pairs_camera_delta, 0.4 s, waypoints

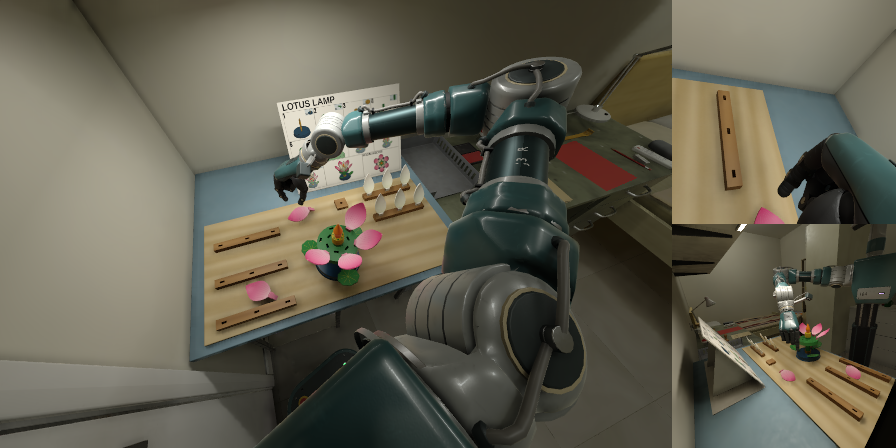R -120 -69 621, -2 67 74, -95 -25 19, 17, tips 15 25 124, 15 69 125, 7 43 74, -10 40 66, -21 39 60. Base. Head -37 55. Camera 622, 0 -57 -82

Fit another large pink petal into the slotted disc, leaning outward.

position x=-3 y=+1 z=+20 rotation rx=-5.7 ry=-17.6 rz=-24.2 grip=-1 thumb thumb_x=+0 thumb_y=+0 thumb_z=+0 index index_x=+0 index_y=+0 index_z=+0 middle middle_x=+0 middle_y=+0 middle_z=+0 little little_x=+0 little_y=+0 little_z=+0 | base forward=+0 left=+0 turn_left=+0.0 | head pan=+0.2 tilt=+0.0
